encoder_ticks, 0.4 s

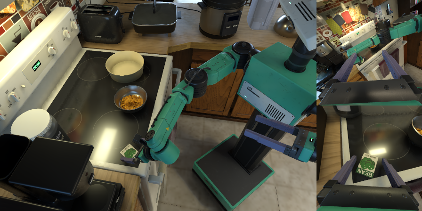R joints 87 6 -89 35 -142 90 92, 647 -200 940, 35 -67 -65, -88 -47 0, 80. L joints 28 38 13 125 -72 80 -40, 355 82 1216, 29 -94 -19, -93 -23 -30, 80. Torso joints 735. Camera 740 196 1705, -33 -53 -78, -83 56 -4
3037,2111,1041,2445,433,3070,3097,80,2361,2482,2192,3465,1226,2964,1593,80,735

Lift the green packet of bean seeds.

3020,2098,1039,2414,426,3044,3097,80,2362,2482,2190,3463,1225,2963,1592,80,735
